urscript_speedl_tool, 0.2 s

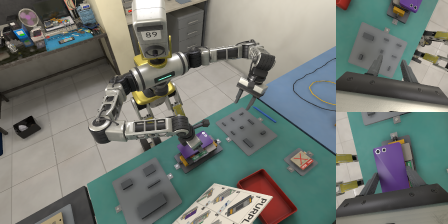R 75 702 400, 32 93 19, 51 0 -86, 74. L 307 623 551, -23 95 -20, -66 0 75, 50. Base. Camera 763, -5 76 64, 100 7 0

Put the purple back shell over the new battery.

speedl(in_tool([-0.001, 0.083, 0.006, 0.00, 0.00, 0.00]), a=5) # right
rq_move(97) # right
speedl(in_tool([0.000, 0.000, 0.000, 0.00, 0.00, 0.00]), a=5) # left
rq_move(139) # left
set_base([0.000, 0.000, 0.00])
